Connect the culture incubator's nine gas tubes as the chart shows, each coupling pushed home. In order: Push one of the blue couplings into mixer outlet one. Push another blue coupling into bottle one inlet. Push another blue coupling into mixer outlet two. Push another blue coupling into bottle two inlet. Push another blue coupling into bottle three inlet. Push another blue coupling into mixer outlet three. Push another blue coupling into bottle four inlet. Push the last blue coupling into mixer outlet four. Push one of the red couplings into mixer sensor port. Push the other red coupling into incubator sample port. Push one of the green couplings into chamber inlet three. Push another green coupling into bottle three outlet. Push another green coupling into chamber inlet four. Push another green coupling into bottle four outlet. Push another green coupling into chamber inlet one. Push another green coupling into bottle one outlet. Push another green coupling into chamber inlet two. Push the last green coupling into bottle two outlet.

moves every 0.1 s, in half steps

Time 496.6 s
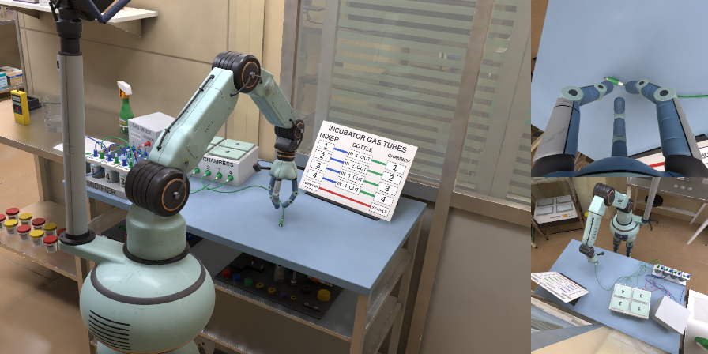C525 R527703648493598481535520591018t500482645i515509645m486508645e489585608

R515530487490470501500t500505498i494496497m506497497
R511524491492476503500t500499501i502501501m499501501
R507518493494482503500t500504499i495497498m505497498
R506512497497490500500t500498501i502501501m498501501
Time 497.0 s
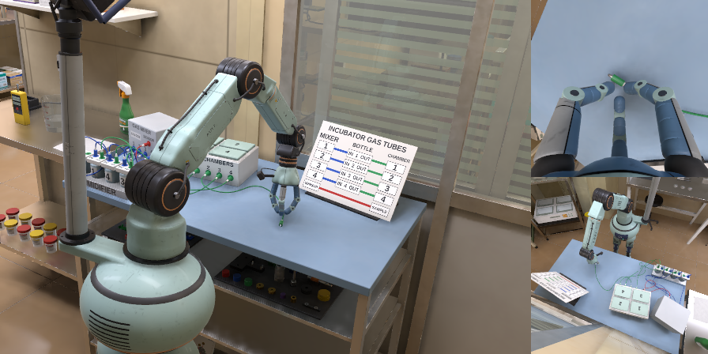C525 R529707646495597475519526595014t500484645i513507644m488507644e491590611

Rt500504498i495497498m505497498
Rt500498501i503502502m496502502
R500500500500500500500
Rt500497502
